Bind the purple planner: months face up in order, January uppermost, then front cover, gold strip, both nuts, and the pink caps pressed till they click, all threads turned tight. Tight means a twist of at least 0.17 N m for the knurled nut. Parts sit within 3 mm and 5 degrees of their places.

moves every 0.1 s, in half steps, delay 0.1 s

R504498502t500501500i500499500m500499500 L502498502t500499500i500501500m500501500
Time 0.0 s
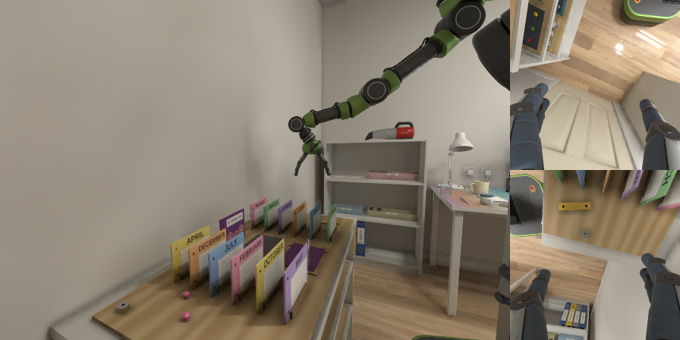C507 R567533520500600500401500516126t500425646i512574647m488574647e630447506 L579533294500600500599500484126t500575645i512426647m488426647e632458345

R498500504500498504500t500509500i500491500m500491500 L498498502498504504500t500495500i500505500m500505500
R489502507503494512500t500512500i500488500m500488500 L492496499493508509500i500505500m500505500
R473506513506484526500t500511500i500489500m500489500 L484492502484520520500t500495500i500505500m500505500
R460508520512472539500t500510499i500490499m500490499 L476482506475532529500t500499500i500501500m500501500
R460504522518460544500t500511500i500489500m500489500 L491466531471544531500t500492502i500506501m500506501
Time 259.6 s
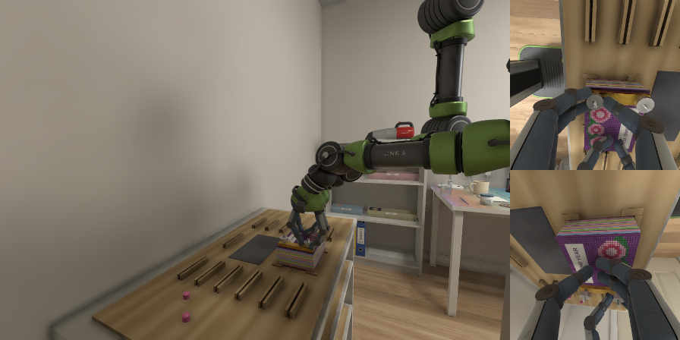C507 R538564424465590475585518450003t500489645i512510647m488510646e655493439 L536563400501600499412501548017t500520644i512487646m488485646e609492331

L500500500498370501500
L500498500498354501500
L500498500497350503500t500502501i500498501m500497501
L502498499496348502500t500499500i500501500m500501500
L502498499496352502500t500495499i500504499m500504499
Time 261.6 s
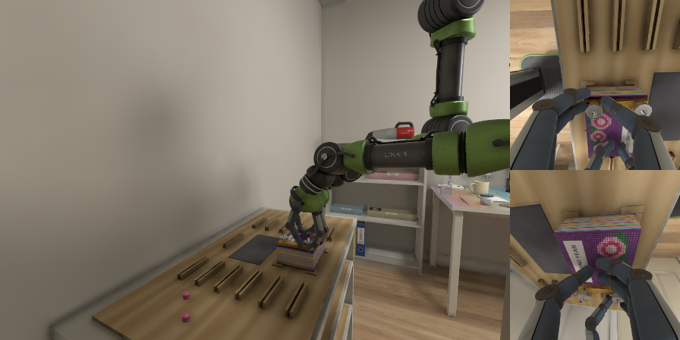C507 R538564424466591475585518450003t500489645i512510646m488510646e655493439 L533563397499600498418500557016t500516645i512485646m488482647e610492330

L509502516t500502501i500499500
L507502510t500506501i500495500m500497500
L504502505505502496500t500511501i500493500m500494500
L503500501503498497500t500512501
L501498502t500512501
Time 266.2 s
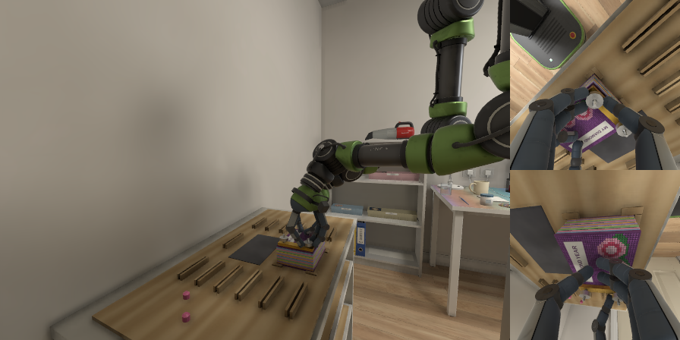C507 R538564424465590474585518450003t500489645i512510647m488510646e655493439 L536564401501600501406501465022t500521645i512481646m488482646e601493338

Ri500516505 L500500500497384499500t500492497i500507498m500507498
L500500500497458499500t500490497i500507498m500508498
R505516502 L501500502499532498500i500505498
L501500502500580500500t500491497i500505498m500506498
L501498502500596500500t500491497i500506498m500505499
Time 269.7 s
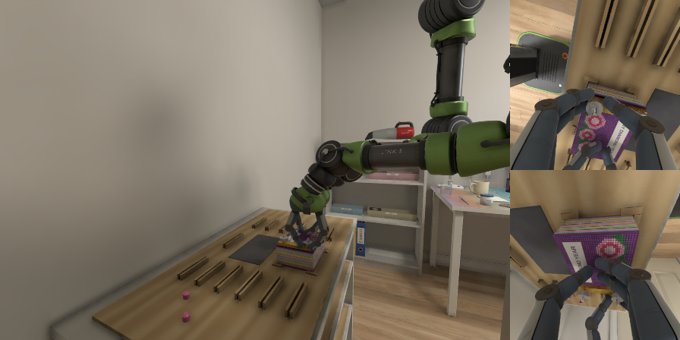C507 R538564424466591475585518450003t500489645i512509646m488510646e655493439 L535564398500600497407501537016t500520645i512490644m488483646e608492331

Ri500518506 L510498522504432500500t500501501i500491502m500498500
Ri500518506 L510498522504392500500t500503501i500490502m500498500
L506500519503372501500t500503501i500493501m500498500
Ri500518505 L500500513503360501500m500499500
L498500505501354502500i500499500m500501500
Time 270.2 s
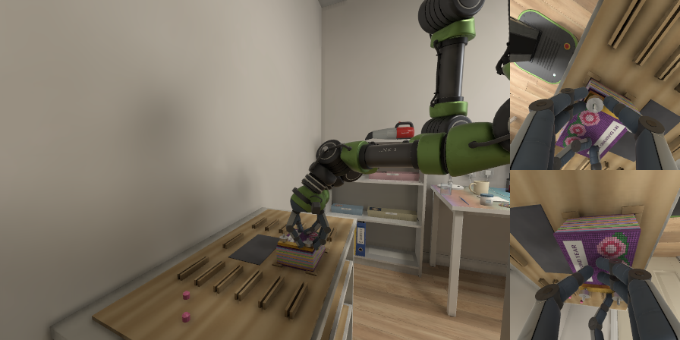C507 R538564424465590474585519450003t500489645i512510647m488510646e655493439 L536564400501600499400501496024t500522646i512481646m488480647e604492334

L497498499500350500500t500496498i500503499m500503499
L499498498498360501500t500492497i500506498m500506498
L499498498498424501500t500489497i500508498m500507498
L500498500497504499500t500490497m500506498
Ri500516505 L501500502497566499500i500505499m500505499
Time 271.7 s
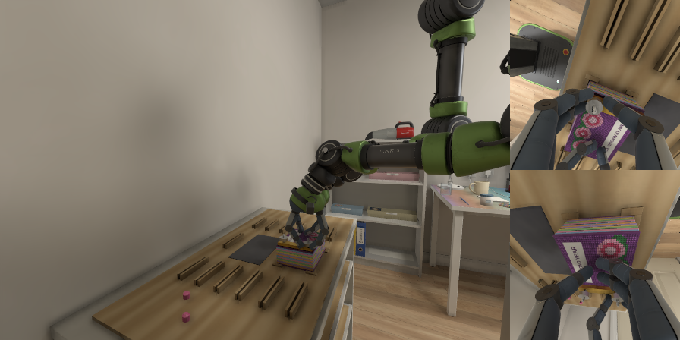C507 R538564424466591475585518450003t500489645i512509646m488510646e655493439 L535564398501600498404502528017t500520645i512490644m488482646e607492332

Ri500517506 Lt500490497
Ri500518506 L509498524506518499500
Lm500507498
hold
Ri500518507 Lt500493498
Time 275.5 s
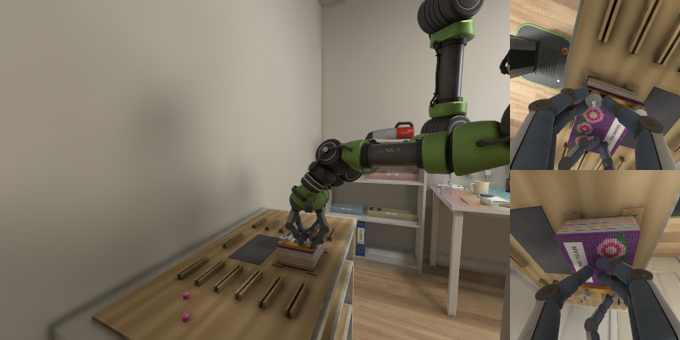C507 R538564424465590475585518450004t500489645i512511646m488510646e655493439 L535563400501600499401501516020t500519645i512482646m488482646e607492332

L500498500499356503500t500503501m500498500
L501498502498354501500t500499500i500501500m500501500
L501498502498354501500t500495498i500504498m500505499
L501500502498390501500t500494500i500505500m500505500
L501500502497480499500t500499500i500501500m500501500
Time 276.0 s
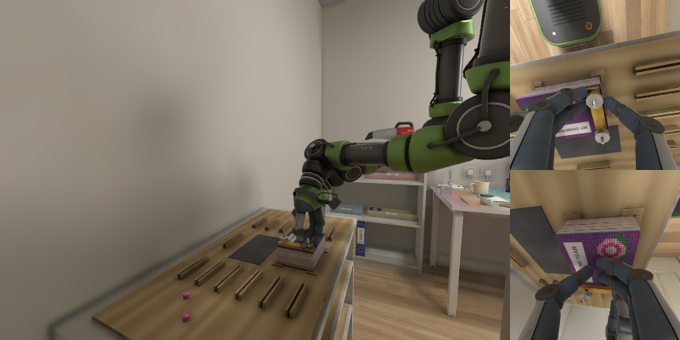C507 R538564424465590475585518450004t500489645i512511646m488510646e655493439 L536563400500600501438500422021t500520645i512481646m488482646e597493343

L500502500499572498500t500497499i500502499m500501499
Ri500516506 L500500500501630497500t500493497i500505498m500504498
L500500500502648499500t500490496i500507498m500506498
Ri500515506 L500498500502650499500i500506498
Ri500516506 L499498503503646501500t500491497i500506498m500505499
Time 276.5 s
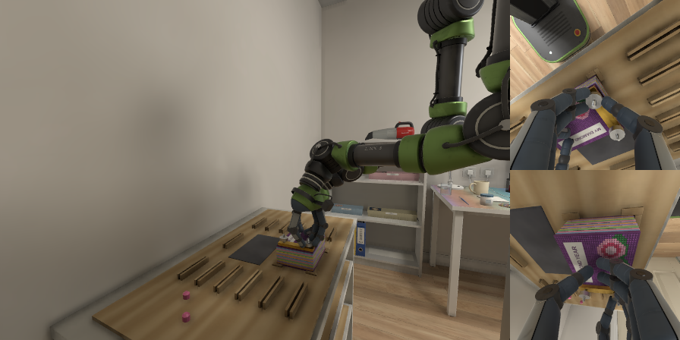C507 R538564424465590475585518450004t500489645i512510646m488510646e655493439 L535563400502600500405501469015t500517644i512485645m488485645e600493339

L499498503503634501500
L499498503503620503500
Lt500496499i500502499m500502499
L498498501503502503500t500501500i500501500m500500499
L500498500501438502500t500502500i500499500m500499500
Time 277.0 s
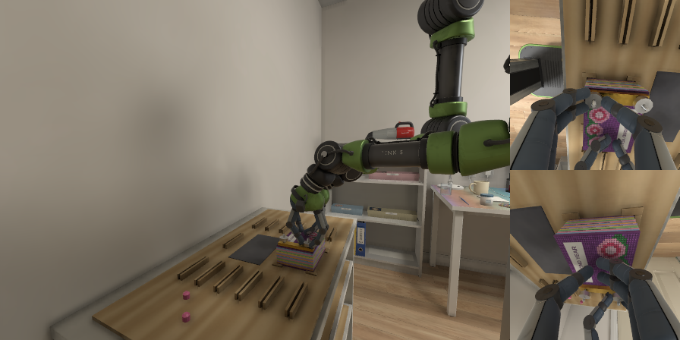C507 R538564424465590475585518450003t500489645i512510647m488510646e655493439 L535563401501600499413501550015t500517644i512485645m488485646e608492331

L500498500500394500500t500502500i500499500m500499500
L500498500500370500500
L500498500499356503500i500499500
L501500502499350503500t500502501i500497501m500498501
L501500502498348501500t500498500i500501500m500501500
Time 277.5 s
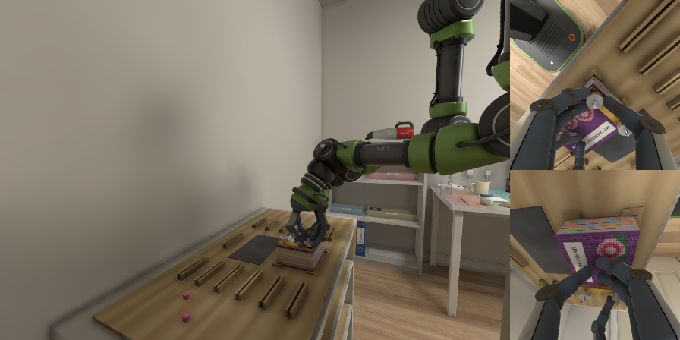C507 R538564424465590475585518450003t500489645i512510647m488510646e655493439 L536563400501600500405501470020t500520645i512484646m488483646e603493336

L501500502498352501500t500494498i500504499m500504499
L500498500497420499500t500490497i500508498m500507498
L500500500497518499500t500491497
L500500500499600498500t500492497i500506498m500506498
L500500500499638498500t500492497i500507498
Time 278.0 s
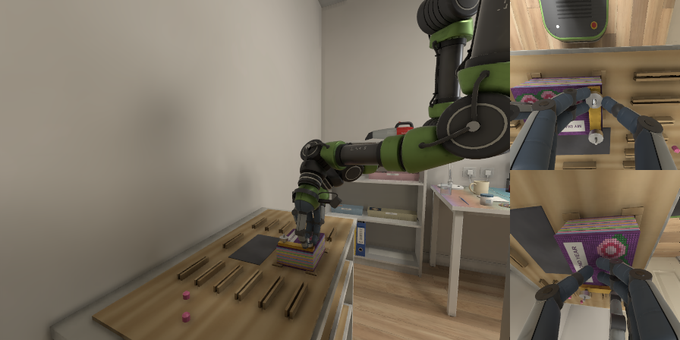C507 R538564424465590474585518450004t500489645i512510647m488510646e655493439 L535563400500600500435500424015t500518644i512486646m488486645e595493346

L500500500500648500500m500505499
L498500501502650499500
L498498501503642501500
L498498501503628501500t500493498i500505498m500504499
L499498503503608503500t500495499i500504499m500503499
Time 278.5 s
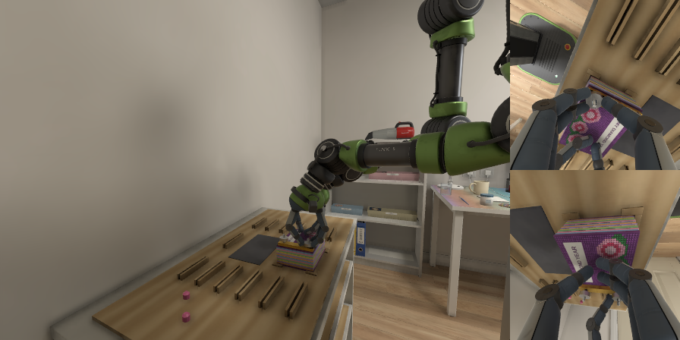C507 R538564424465590474585518450003t500489645i512510647m488510646e655493439 L535563401502600499402502520015t500517644i512486646m488486646e605492333

L498500501503546503500t500498500i500502500m500501500
L498500501503474501500t500501500i500499500m500499500
L500500500500416500500t500502500i500498500m500498500
L500500500500382500500
L500500500499364503500
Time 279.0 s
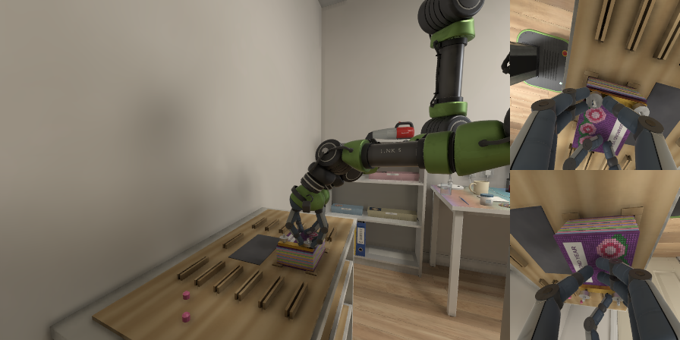C507 R538564424465590475585518450003t500489645i512510647m488510646e655493439 L535563400501600499403502523019t500520645i512484646m488484646e607492332

L500498500499354503500
L500498500499350503500t500500501
L501498502498348501500t500499501i500498501m500499501
L501500502497370499500t500497501i500502501m500502501
L501500502497458499500t500497499i500502500m500502500
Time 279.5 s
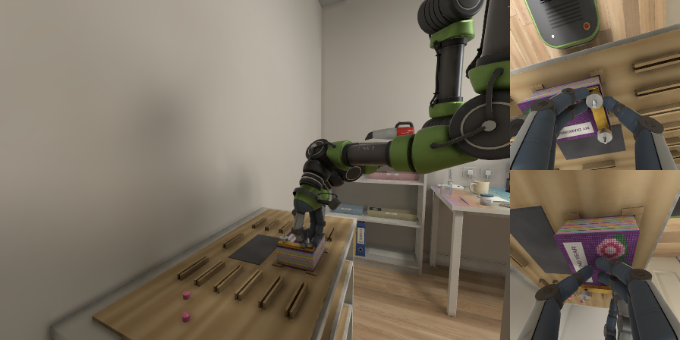C507 R538564424465590475585518450003t500489645i512510647m488510646e655493439 L536563400500600501434500425021t500520646i512482647m488482647e598493342

Ri500517505 L500500500499554498500t500494497i500506498m500505498
L500500500499622498500t500491496i500507497m500507497
L500500500502644499500m500506498
L500498500502650499500t500491497i500507498m500507498
Ri500517506 L498498501503648501500i500506498m500506498
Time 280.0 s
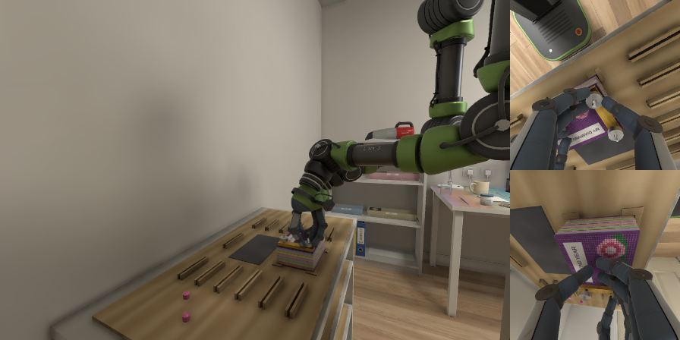C507 R538564424465590475585518450003t500489645i512510646m488510646e655493439 L535563400501600500406501465016t500518645i512485646m488485646e600493340

L498498501503636503500t500493498i500504499m500504499
L499498503503622503500t500495499i500503499m500503499
L498498501503586503500t500497499i500502499m500502499
L498498501501518502500t500499500i500501500m500501500
L498498501501450502500t500501500i500499500m500499500
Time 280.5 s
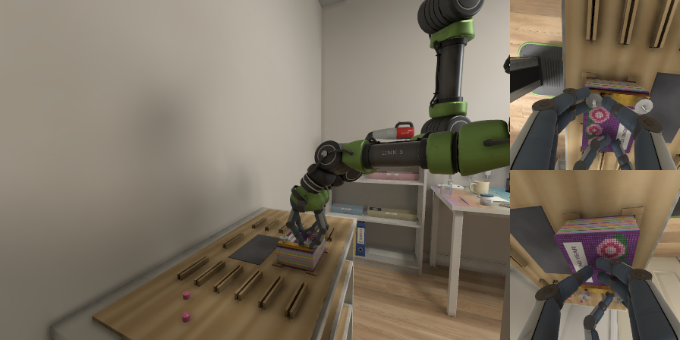C507 R538564424465590475585518450003t500489645i512510646m488510646e655493439 L535563401501600499413501550016t500518645i512485646m488484646e608492331

L500498500500402500500t500503500i500498500m500498500
L500498500501374502500
L500498500499358503500
L500498500499350503500
L501498502498348501500t500498500i500498500m500499500
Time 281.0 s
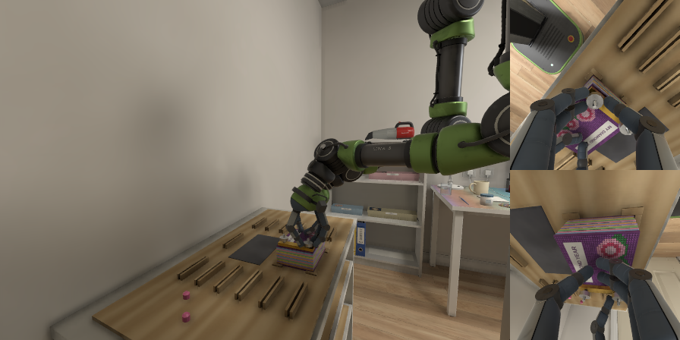C507 R538564424465590475585518450003t500489645i512510647m488510646e655493439 L536563400501600500403501474021t500521645i512483646m488482646e603493335

L501500502498348501500
L501500502497402499500t500496500i500502500m500502500
L500500500497498499500t500499500i500501500m500501500
L500500500499586498500t500497499i500503499m500503499
L500500500501636497500t500494497i500505498m500505498
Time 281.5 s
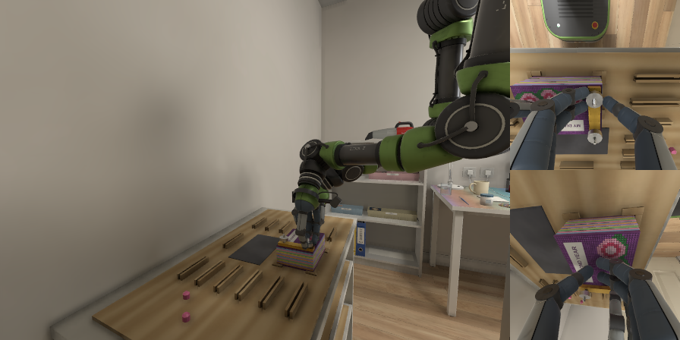C507 R538564424465590474585518450004t500489645i512510647m488510646e655493439 L535563400500600500439500421020t500520645i512483646m488483646e595493346

L500500500502648499500
L500500500503652501500t500493498i500505499m500504499
L498498501503644501500t500493498i500505499m500504499
L499498503502630504500
L499498503503616503500t500492497i500506498m500505498
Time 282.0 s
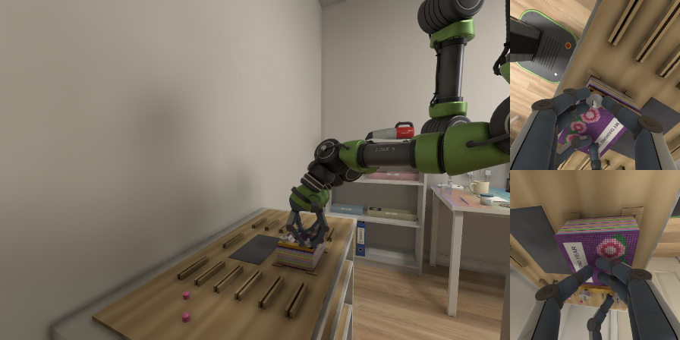C507 R538564424465590475585518450003t500489645i512510647m488510646e655493439 L535563401502600499401502516015t500518644i512485646m488486645e605492334

L499498503503584503500t500493498
L496498502503548501500i500505498
Lm500505499
Lt500495499m500505499
Li500505499m500505499
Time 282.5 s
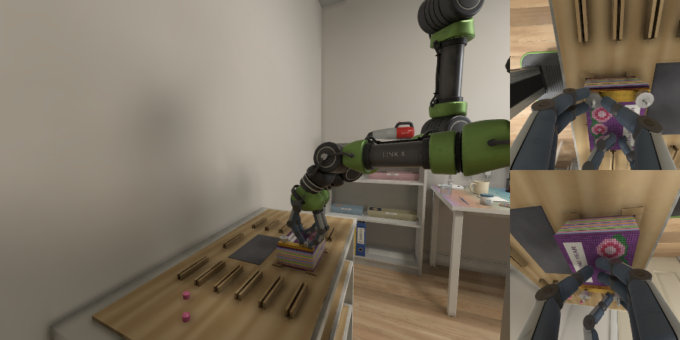C507 R538564424465590475585518450003t500489645i512510647m488510646e655493439 L535563401501600499419501559015t500517644i512485646m488485646e609492331

Lt500497499i500504499m500505499
Ri500518505 L500500500500474500500t500498499i500502499m500502499
L500500500500440500500t500500499i500500499m500500499
L500500500500408500500t500502500i500498500m500498500
L502500499500384500500t500502500m500498500
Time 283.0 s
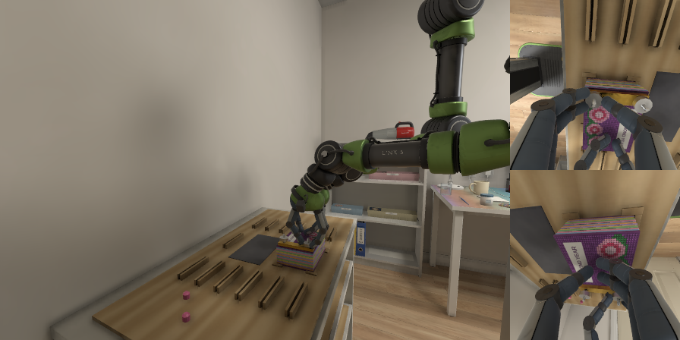C507 R538564424465590475585519450003t500489645i512510646m488510646e655493439 L535563401501600499409501542017t500518644i512484646m488484646e608492331

Ri500518506 L502500499498366501500i500498500
L500498500499354503500
L500498500497350503500t500501501
L501498502498348501500t500498500i500502500m500502500
L503500501497360499500t500494498i500505499m500505499
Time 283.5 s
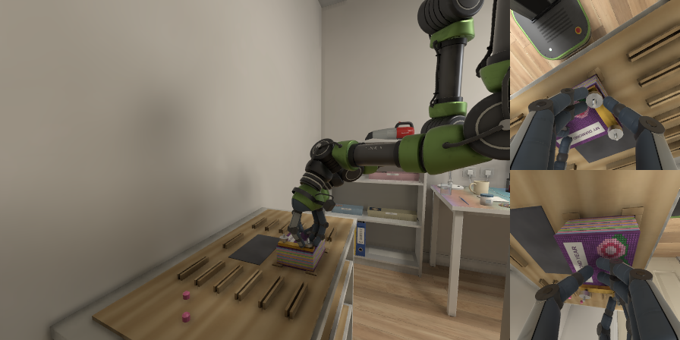C507 R538564424465590475585518450004t500489645i512510646m488510646e655493439 L535563400500600501416500445021t500521645i512482646m488483646e600493339

L503500501497438499500t500496501i500503501m500502501
Ri500517506 L500500500497536499500t500498499i500499500m500501500
L500500500499612498500t500494498i500502499m500502499
L500500500502642499500t500491496i500505498m500505498
L500500500502650499500i500506498m500505498
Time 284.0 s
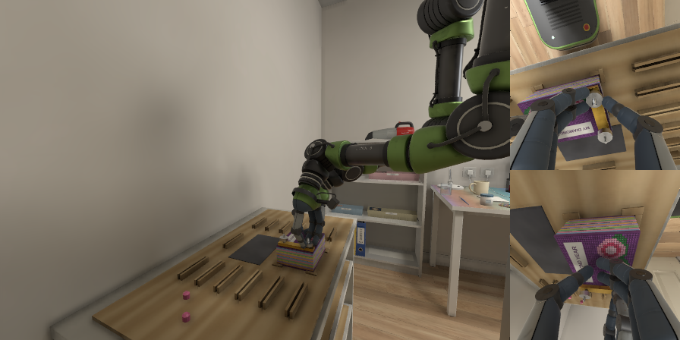C507 R538564424465590474585518450004t500489645i512510647m488510646e655493439 L535563401501600500419501442017t500518645i512484646m488485646e597493343

L500500500503650501500t500491497i500506498m500506498
L500500500501638502500t500492497
L500498500503624503500t500493498m500505498
L498498501503598501500t500495499i500503499m500503499
L498498501503532501500t500499500i500501500m500501500
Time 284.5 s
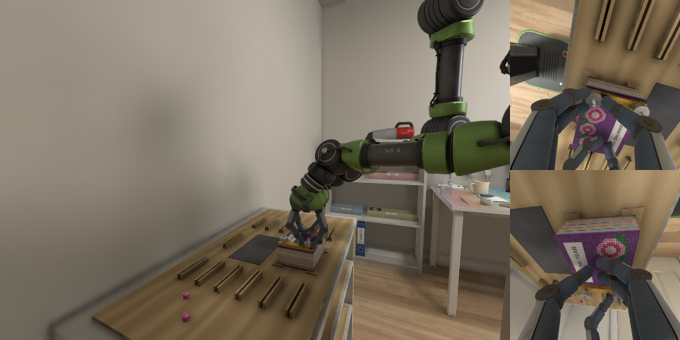C507 R538564424465590474585518450003t500489645i512510647m488510646e655493439 L535563401501600499408502539015t500517644i512485646m488485646e607492332

L500498500501462502500t500501500i500499500m500499500
L500500500501408502500t500502500i500498500m500499500
L500500500501378502500
L500500500501362502500m500499500
L500498500498352501500
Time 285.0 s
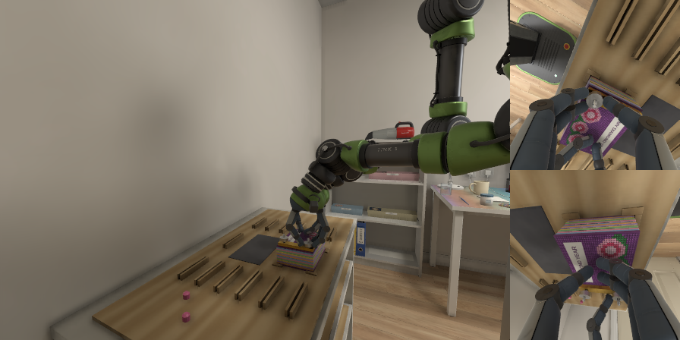C507 R538564424465590475585518450003t500489645i512510647m488510646e655493439 L535563400501600500400501500020t500520645i512483646m488484646e606492333

L500498500498348501500t500499501i500499501m500498501
L501498502498348501500t500499500m500501500
L501500502498386501500t500496499i500503499m500504499
L501500502497478499500t500492497i500507498m500507498
L500502500499570498500t500490496i500508497m500508497
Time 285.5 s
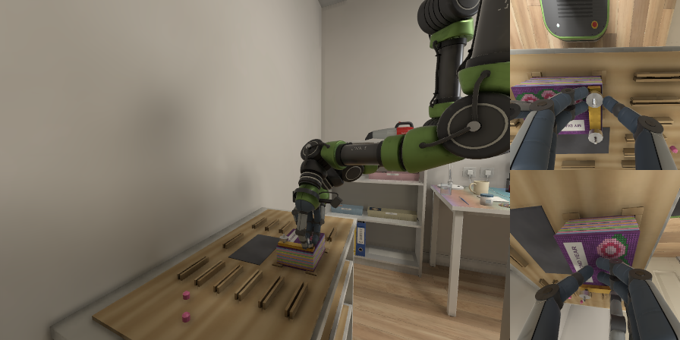C507 R538564424465590474585518450004t500489645i512510647m488510646e655493439 L535563400499600500447500415019t500519645i512483646m488484646e595493346

L500500500501628497500m500507498
L500500500502648499500t500491497
L500498500500652500500
L500498500501648502500
L498498501503634501500t500492498i500505499
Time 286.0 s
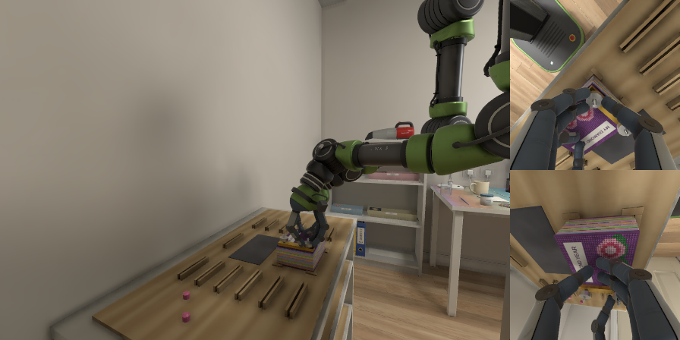C507 R538564424465590475585518450003t500489645i512510647m488510646e655493439 L535563401502600499400502491015t500518644i512485645m488486646e602493336

L498500501503620501500
L498498501503574503500t500496499i500502499m500503499
L498498501503504503500t500500499i500500499m500501500
L499498498501440502500t500502500i500499500m500499500
L499500498500394500500t500502500i500499500m500499500
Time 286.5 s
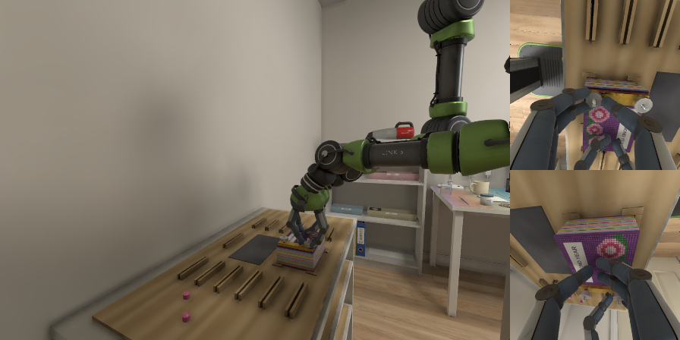C507 R538564424465590474585519450003t500489645i512510647m488510646e655493439 L535563401501600499410501543017t500518644i512484645m488485646e608492331

L500500500500370500500
L499500503499356503500
L501498502499350503500t500502501i500498501m500498500
Ri500517505 L501498502499348503500t500499500i500501500m500502499
L501498502498352501500t500495499i500503500m500505499
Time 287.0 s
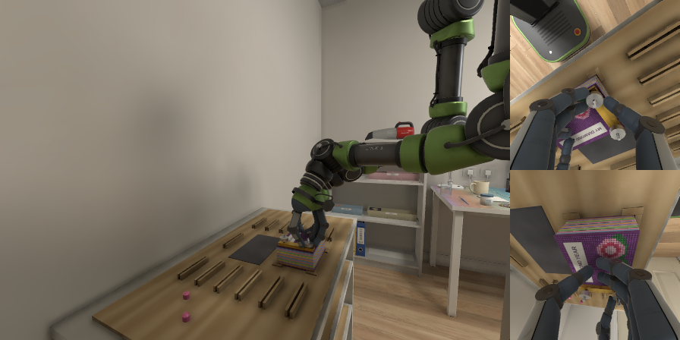C507 R538564424465590475585518450003t500489645i512510647m488510646e655493439 L536563400501600500414501449021t500521645i512483646m488483646e601493339

L501500502497420499500t500491497i500506498m500508498
L500500500497518499500t500491497i500506498m500508498
Ri500517505 L500500500499600498500t500491497i500506498m500507498
L500500500502640499500
L500500500502650499500i500506498
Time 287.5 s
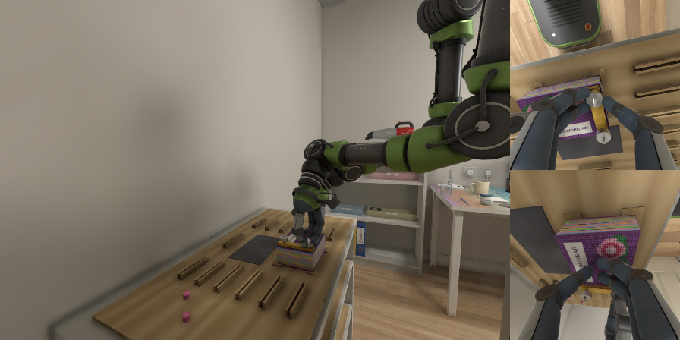C507 R538564424465590474585518450004t500489645i512510646m488510646e655493439 L535563401501600500422501438016t500518644i512485646m488486646e597493344

L500500500502652499500
L498500501501642502500t500493498i500505499
L498500501503628503500m500505498
L498500501503608503500t500495499i500504499m500504499
Ri500517506 L498498501503546503500t500498499i500502499m500502499
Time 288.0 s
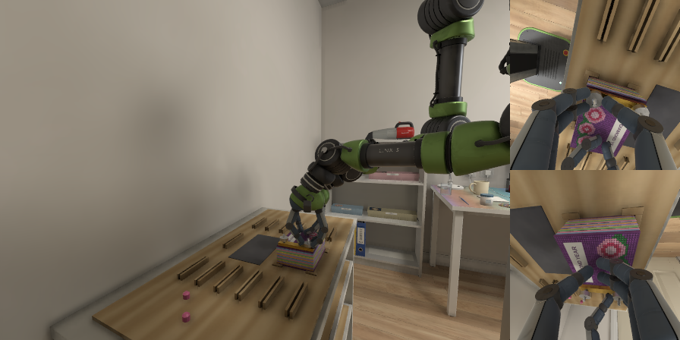C507 R538564424465590474585518450004t500489645i512510646m488510646e655493439 L535563401502600499407502536016t500518644i512485646m488486646e607492332

L497500499501476502500t500501500i500500499m500499500
L497500499501418502500t500502500i500498500m500499500
L500500500500382500500t500502500i500498500m500499500
L500500500501364502500
L499498503499352503500
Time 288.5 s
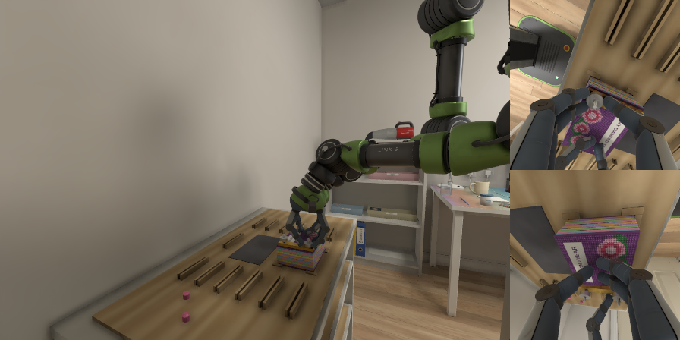C507 R538564424465590475585519450004t500489645i512510646m488510646e655493439 L536563400502600500400502504020t500521645i512483646m488484646e606492333

L500498500499350503500t500501501i500499501
L501498502498348501500t500497500i500502500m500504499
L501498502498372501500t500494498i500504499m500506498
L501500502497458499500t500491497i500507498m500508498
L500500500499554498500t500491497i500506498
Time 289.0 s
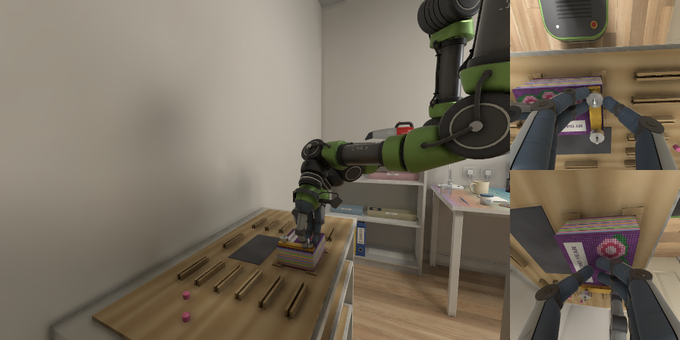C507 R538564424465590474585518450004t500489645i512510647m488510646e655493439 L535563400499600500446500416017t500519644i512485646m488485646e596493345

Ri500516506 L500500500499620498500i500506498m500507497
L499500498500644500500m500507498
L500500500500650500500
L498500501502650499500
L498500501503638501500
